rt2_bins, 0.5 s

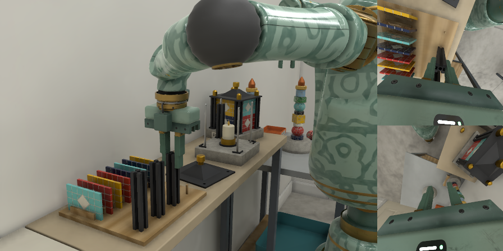R 361 -347 273, 1 0 -100, 78 62 1, 34. L 355 365 113, 0 0 -100, -100 -8 0, 22. Base. Camera -83 943 379, 55 -80 -25, -83 -56 0

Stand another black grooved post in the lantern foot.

0 128 128 128 128 128 128 175 129 119 182 128 128 128 255 128 128 128
